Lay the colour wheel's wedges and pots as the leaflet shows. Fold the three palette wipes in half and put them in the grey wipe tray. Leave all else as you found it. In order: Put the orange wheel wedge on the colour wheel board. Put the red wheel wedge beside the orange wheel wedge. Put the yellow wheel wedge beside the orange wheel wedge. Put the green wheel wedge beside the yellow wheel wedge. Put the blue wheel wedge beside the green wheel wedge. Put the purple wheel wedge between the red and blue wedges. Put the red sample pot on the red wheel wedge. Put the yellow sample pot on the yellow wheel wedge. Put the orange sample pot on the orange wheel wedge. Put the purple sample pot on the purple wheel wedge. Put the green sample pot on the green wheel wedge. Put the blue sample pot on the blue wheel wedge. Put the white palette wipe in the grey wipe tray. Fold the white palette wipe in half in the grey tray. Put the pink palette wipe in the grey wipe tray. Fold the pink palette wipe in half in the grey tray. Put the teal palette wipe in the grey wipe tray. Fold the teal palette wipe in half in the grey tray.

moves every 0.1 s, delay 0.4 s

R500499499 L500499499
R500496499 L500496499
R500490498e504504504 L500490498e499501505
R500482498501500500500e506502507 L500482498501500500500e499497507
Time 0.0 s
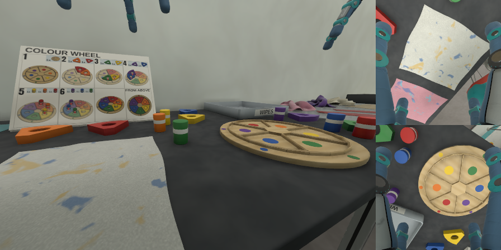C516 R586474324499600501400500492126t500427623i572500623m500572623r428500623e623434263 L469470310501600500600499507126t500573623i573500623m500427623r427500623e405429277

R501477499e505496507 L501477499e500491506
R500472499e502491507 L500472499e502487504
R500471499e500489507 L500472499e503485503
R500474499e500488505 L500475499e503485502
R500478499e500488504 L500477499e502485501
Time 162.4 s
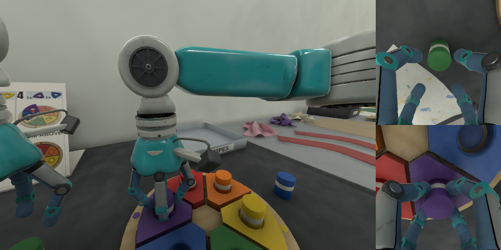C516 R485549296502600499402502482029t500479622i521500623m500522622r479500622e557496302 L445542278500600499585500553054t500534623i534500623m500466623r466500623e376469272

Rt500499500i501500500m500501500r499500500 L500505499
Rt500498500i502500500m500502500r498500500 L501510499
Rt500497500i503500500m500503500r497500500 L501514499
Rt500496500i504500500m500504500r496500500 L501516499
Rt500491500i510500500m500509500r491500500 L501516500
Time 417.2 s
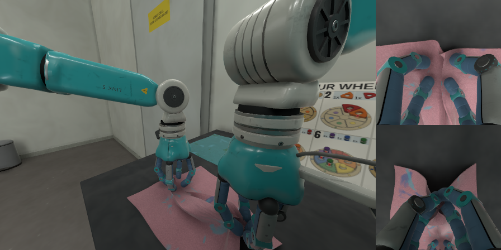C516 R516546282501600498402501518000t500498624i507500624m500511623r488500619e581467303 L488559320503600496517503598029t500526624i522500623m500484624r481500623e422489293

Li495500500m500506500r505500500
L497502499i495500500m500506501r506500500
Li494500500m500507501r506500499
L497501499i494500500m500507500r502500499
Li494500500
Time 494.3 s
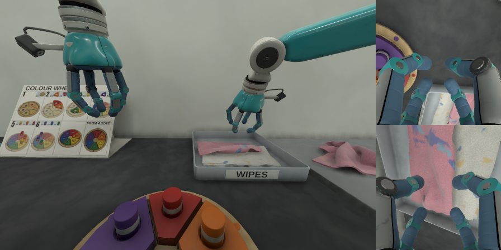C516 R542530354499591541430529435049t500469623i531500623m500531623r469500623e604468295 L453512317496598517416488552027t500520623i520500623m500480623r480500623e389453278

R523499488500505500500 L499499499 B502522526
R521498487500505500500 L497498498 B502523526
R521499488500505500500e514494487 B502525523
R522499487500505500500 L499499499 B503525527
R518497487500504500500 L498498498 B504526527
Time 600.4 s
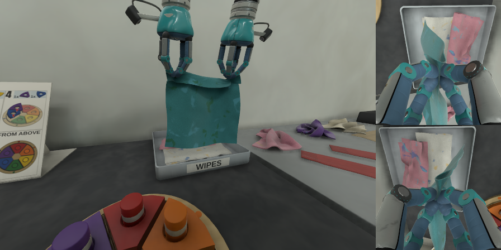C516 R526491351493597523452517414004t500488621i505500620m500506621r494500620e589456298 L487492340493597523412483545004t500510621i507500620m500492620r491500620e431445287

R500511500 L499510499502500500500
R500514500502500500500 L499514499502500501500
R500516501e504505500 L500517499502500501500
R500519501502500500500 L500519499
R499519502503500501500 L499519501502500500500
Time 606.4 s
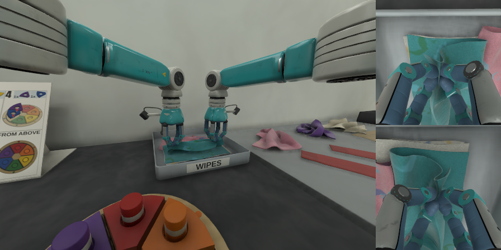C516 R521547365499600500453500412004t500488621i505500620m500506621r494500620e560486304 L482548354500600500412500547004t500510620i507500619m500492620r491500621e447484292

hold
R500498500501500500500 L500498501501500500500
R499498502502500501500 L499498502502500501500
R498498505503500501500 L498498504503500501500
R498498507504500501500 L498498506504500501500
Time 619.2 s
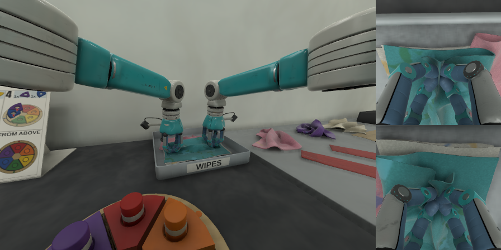C516 R520555370497600508453506412005t500488621i505500620m500506621r494500620e557490303 L480557358497600508412494546004t500510621i508500620m500492620r491500621e450489290

R503498497498500500500t500494501i508500501m500508501r492500501 L501498496499500500500t500506501i508500501m500492501r492500501
R502498497t500497500 L500498497499500500500t500503500m500496500r496500500
L499499497i502500500m500498500r498500500
Ri501500500
R500498499
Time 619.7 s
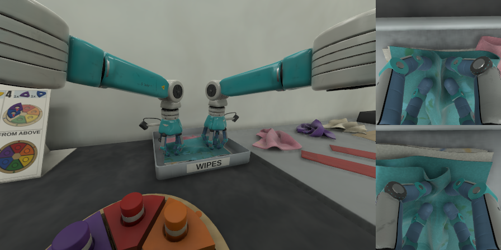C516 R521555368498600505453504412027t500479623i521500623m500520623r479500623e559490303 L480557356498600506412496547029t500521623i521500623m500479623r479500623e446488291

hold
hold
hold
L500497499
L501495500501500501500
L501493501503500501500
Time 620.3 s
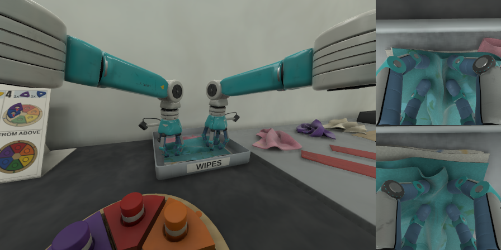C516 R521554368498600505453504412033t500477623i523500623m500523623r477500623e559489303 L480557356499600505412496547033t500523623i523500623m500477623r477500623e445488292

R500499499 L500493500504500501500
L499495501504500501500
L499496502505500502500
R501500499 L500498502506500502500
L500499502506500501500
L500501501504500501500
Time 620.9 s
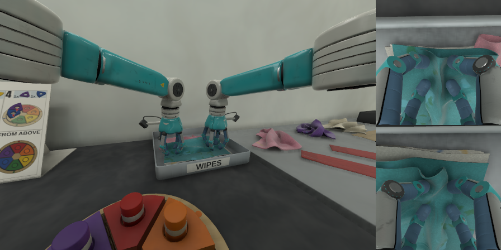C516 R521554368498600505453504412033t500477623i523500623m500523623r477500623e559489303 L480555356497600509412494547033t500523623i523500623m500477623r477500623e443486292

R500499499 L500502500503500501500
L500503499
L499502499501500500500
L500501499
L500500499
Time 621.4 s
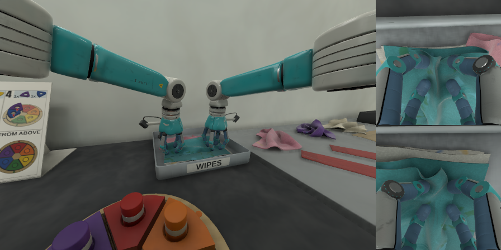C516 R521555368498600505453504412033t500477623i523500623m500523623r477500623e559490303 L480555358495598518412487546033t500523623i523500623m500477623r477500623e440484293

hold
hold
hold
hold
Li501500501
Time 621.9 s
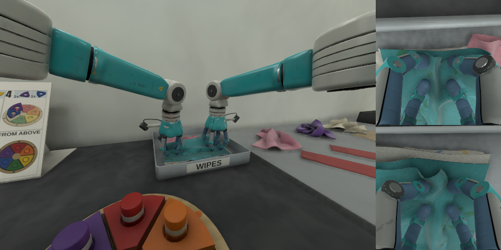C516 R521555368498600505453504412033t500477623i523500623m500523623r477500623e559490303 L480557358494598519412486546033t500523623i523500623m500477623r477500623e439485293

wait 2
R500499500
R500500500
R500500499
R500500499
L500499498
R500499499 L501499497
L501499496
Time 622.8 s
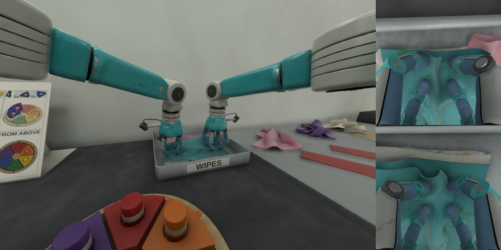C516 R521555368498600505453504412033t500477623i523500623m500523623r477500623e559490303 L480556358494598519412486546033t500523623i523500623m500477623r477500623e439485293

L501499496
L501499496
L501499495i502500500
L501499495
L501499496
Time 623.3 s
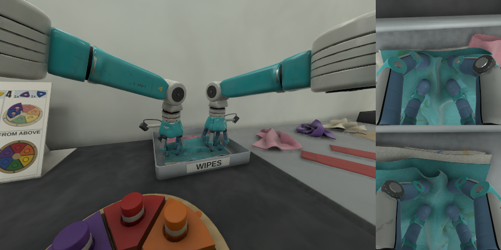C516 R521556368498600505453504412033t500477623i523500623m500523623r477500623e559490303 L480557357494598519412486546033t500523623i523500623m500477623r477500623e438485293

L501499496i503500501
L501499496
Ri501500501
hold
hold
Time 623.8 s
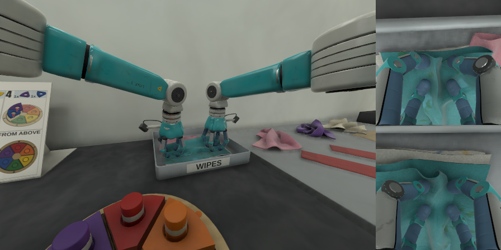C516 R521556368498600505453504412033t500477623i523500623m500523623r477500623e559490303 L481557355494598519412486546033t500523623i522500623m500477623r477500623e437484293

Ri501500500 Li503500501
hold
hold
Li503500502
Li504500502
hold
hold
L500499499
hold
hold
Li504500501
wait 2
L500499500497500498500
L500498501494500496500
L500499501492500494500
L500499501492500494500
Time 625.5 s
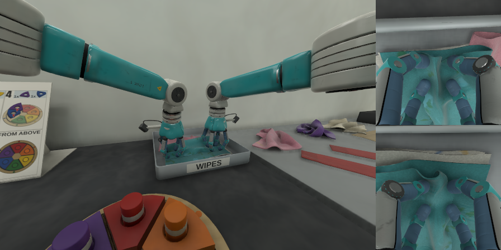C516 R521556368498600505453504412033t500477623i523500623m500523623r477500623e559490303 L481556354494598519412486546033t500523623i523500623m500477623r477500623e436483293

Ri502500501 L500499501493501494500
L501499500494501495500t500502500i503500500m500498500r498500500
Li503500500
L502499498t500503500i505500499m500496500r496500500
Ri501500500 L503499498
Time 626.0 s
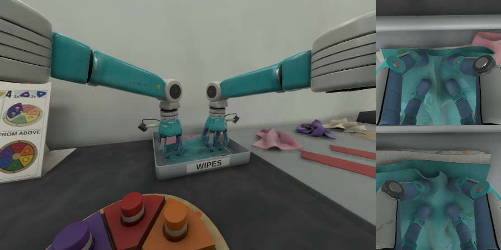C516 R521556368498600505453504412033t500477623i523500623m500523623r477500623e559490303 L481557355503600507412499547033t500523623i525500624m500477623r477500623e439486293

Lt500504500i506500500m500496500r496500500
L502498498
L502498498t500504500i506500500m500496500r496500500
L502499498
L502499498t500504500i505500500m500496500r496500500
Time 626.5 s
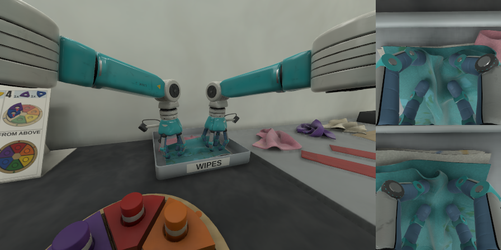C516 R521556368498600505453504412033t500477623i523500623m500523623r477500623e559490303 L482557355506600503412504547040t500526623i529500623m500473623r473500623e442488292

L502499498i504500500
L502498498
Li502500500
Li501500500m500499500
Li499500500
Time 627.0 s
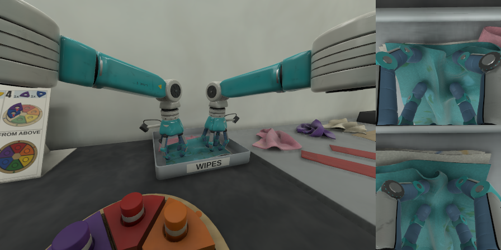C516 R521556368498600505453504412033t500477623i523500623m500523623r477500623e559490303 L483557354506600503412504547050t500532623i535500623m500469623r469500623e442488292

hold
Li498500501
Li498500500
Ri500500501 Li498500500
Li498500500
Li498500500
Ri501500500 Lt500502500i501500500m500498500r497500500
L501499499499500500500i501500500
L502499499t500504500i503500500m500496500r496500500
L502499498499500499500i504500500
L502499498t500504500i506500500m500496500r496500500
L502499498i506500500m500497500
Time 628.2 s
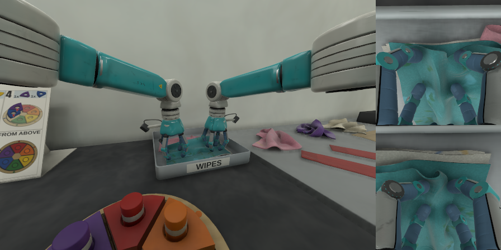C516 R521556368498600505453504412033t500477623i523500624m500523623r477500623e559490303 L484557354506600503412504547053t500533623i534500623m500467623r467500623e442488292

L502499498t500504500i507500500m500496500r496500500
L502499498t500505500i507500500m500496500r496500500
L502499498t500506500i507500500m500496500r496500500
L503499498t500506500i507500500m500496500r496500500
L502499498t500507500i507500500m500495500r495500500
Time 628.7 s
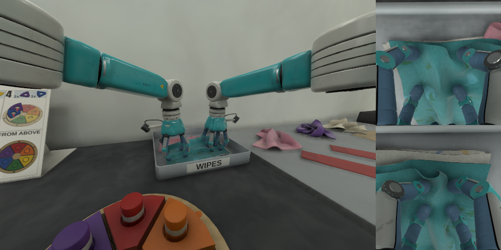C516 R521556368498600505453504412033t500477623i523500623m500523623r477500623e559490303 L485557353507600502412505547063t500538623i538500623m500462623r462500623e444488292

L502499498t500506500i506500500
L502499498
Lr499500500
Lt500500501i501500500m500502500r502500500
Lt500494500i491500500m500508499r508500499
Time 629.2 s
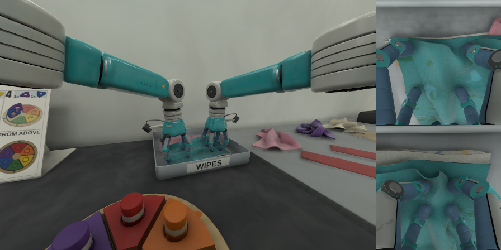C516 R521556368498600505453504412033t500477623i523500623m500523623r477500623e559490303 L486557353507600502412505547075t500545623i546500623m500457623r457500623e444488292

Lt500488499i483500499m500516498r516500498
Lt500484498i477500497m500521496r521500496
Li484500497m500514497r514500497
Lt500491499i491500499m500508499r508500499
L500498499t500495500m500502501r502500501
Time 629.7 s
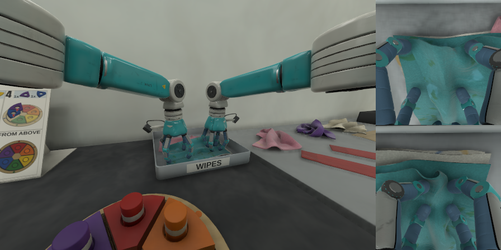C516 R521556368498600505453504412033t500477623i523500623m500523623r477500623e559490303 L486557353507600502412505547070t500544623i544500623m500461623r461500622e444488292

Ri501500500 Li500500502m500500502r500500502
Lt500499501i501500501m500499502r499500502
hold
hold
hold
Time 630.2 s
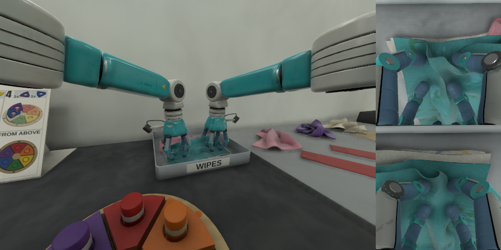C516 R521556368498600505453504412033t500477623i523500623m500523623r477500623e559490303 L486557352507600502412505547042t500530622i528500622m500474621r474500621e444488292

L500498500501500499500t500501501i502500501m500499501r499500501
L500498500502499498500t500511503i512500503m500488503r488500503
L499498499502499498500t500525502i527500502m500471502r471500502
L499498499501500498500t500530500i533500500m500464500r464500500
L500498499501500497500t500530497i531500498m500471498r471500498
L501499499501500497500t500523496i526500496
L500499499501500497500t500516495i519500495
L501498499501500497500t500509496i510500496
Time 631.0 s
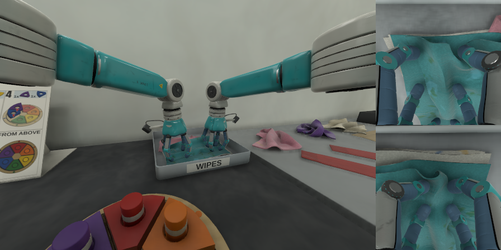C516 R521556368498600505453504412033t500477623i523500623m500523623r477500623e559490303 L486556353509599504412506546074t500544625i542500625m500458626r458500626e441487292

L501497500501500497500i498500501
L501497500501500497500t500499501i493500502
Ri500500501 L500498500501500498500t500493503i492500503
L500498499501500498500t500492504
L501498499t500493503
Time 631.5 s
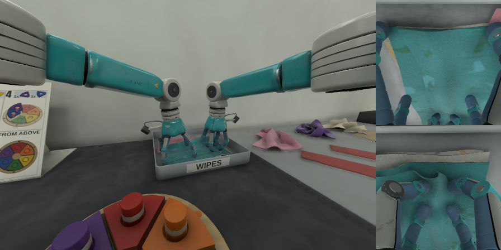C516 R521556368498600505453504412033t500477623i523500623m500523623r477500623e559490303 L487556353515599506412510547126t500574619i573500620m500435623r435500623e436487293

L501498500t500494502i494500501m500505501r505500501
L502498500t500492502i489500502m500511502r511500502
Ri500500499 Lt500490502i485500502m500515502r515500502
L502499500501500500500i490500501m500510501r510500501
L502498500t500496500i496500500m500503500r504500500
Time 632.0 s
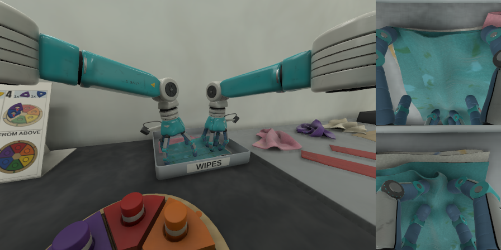C516 R521556368498600505453504412033t500477623i523500624m500523623r477500623e559490303 L487555353518598507412512546119t500568623i566500623m500435623r435500623e434487293

Ri501500500 L502494499m500499499r499500499
L501489499i501500499
L500486500t500499499m500499499
L500487500t500508499i512500499m500488499r488500499
L501489500r488500499
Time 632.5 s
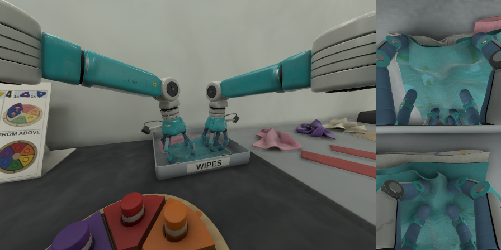C516 R521556368498600505453504412033t500477623i523500623m500523623r477500623e559490303 L488555354517598508412512547097t500558625i553500625m500448625r448500625e435487293

L501492499
Ri500500501
L499498499
hold
hold
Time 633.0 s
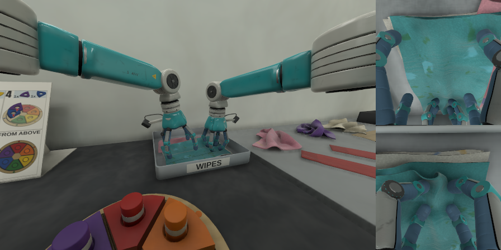C516 R521556368498600505453504412033t500477623i523500623m500523623r477500623e559490303 L488549354518598508412512547114t500564624i563500624m500437624r437500624e434484293

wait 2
R501499499t500505500i494500500m500495500r505500500 L500495498500500501500
L499491497501500502500
R502499498t500505500i494500500m500495500r505500500 L498486495502500503500
R502499498t500505500i494500500m500495500r506500500 L496482493502500504500
R502499498t500505500i494500500m500495500r506500500 L494476491502499505500
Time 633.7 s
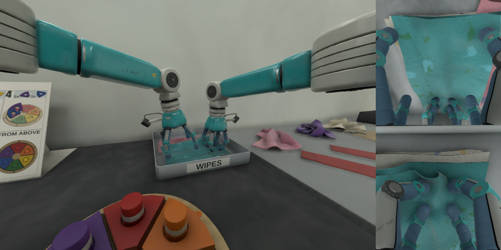C516 R521556368498600505453504412033t500477623i523500624m500523623r477500623e559490303 L488549354518598508412512547117t500566623i565500624m500435624r435500623e434483294

Rt500505500i494500500m500495500r506500500 L493473488503499506500e486482500
R502499498t500505500i493500499m500494500r507500499 L491473485504500506500
Rt500505500i493500499m500494500r507500499 L488475482503500506500
R502499498t500505500i493500499m500494500r507500499 L485477480502499505500
Rt500505500i493500499m500494499r507500499 L483480478
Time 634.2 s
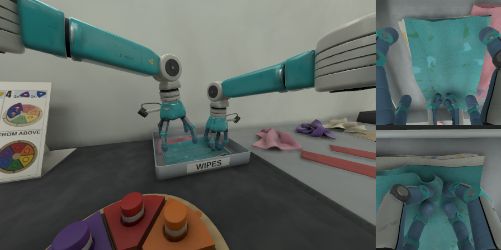C516 R522556367498600505453504412018t500485623i515500624m500516623r484500624e561490303 L486540351510599512411504546117t500566623i565500624m500435624r435500623e430477294

R501499499t500506499i493500499m500493499r507500499 L481485476500500501500
Rt500505499i492500501m500493499r507500499 L481488475499500501500
Rt500502499i490500500m500492499r507500500 L481490475499500502500
Ri495500498m500490500r508500501 L480491475
Ri497500496m500489499r510500500 L479492475500500502500
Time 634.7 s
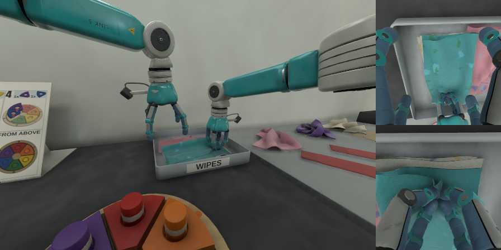C516 R523556367498600505453504412007t500490624i509500625m500510624r490500624e562490304 L479528341503599516411495545117t500566623i565500624m500435624r435500623e419466293

Rt500507497i489500495m500489496r511500496 L479492475
R501501500t500511495i482500492m500486490r515500489 L480492475
R501499500t500515492i475500488m500480485r520500484 L480492475499500501500
R500496499t500515492i473500486m500480485r522500483 L479491475499500502500
R501494499 L480491474500500502500
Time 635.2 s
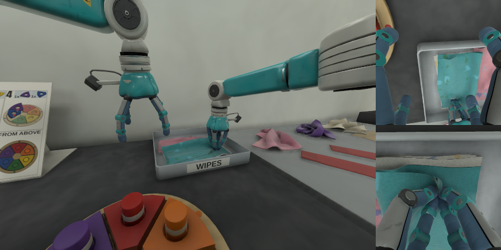C516 R523555367498600505453504412003t500489625i509500626m500506627r494500628e562490304 L467523326500599517411492546117t500566623i565500624m500435624r435500623e402460287

R500492499m500482487 L480491474
R500491499r522500486 L480491475500500501500
R500491499i474500485 L480492475500500502500
R500492500 L481492476
R500494500 L483493479
